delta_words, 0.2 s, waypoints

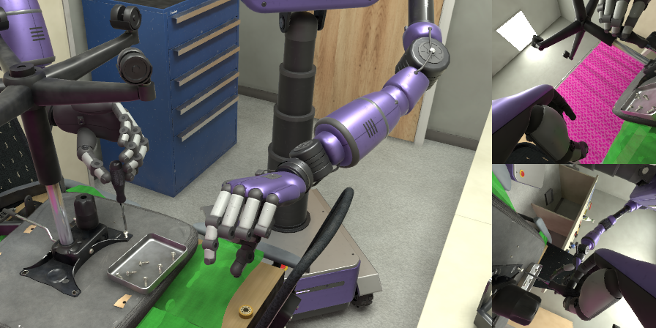R -287 680 1075, 36 27 -89, 93 -5 36, 26, tips 27 55 218, 37 107 219, 7 108 219, -21 102 213, -48 106 191. L -25 759 866, -33 66 -68, 53 72 44, 45, tips 27 -33 218, 27 -131 220, 11 -76 130, -17 -70 116, -37 -68 104. Camera 1605, 1 52 86, 100 -2 0

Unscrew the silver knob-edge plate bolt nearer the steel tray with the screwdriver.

R right 2 up 1 away 3 cw 13 close 15t504527492i499480493m500492497r500500500 L right 0t500500500i500500500m500500500r500499500l500500500
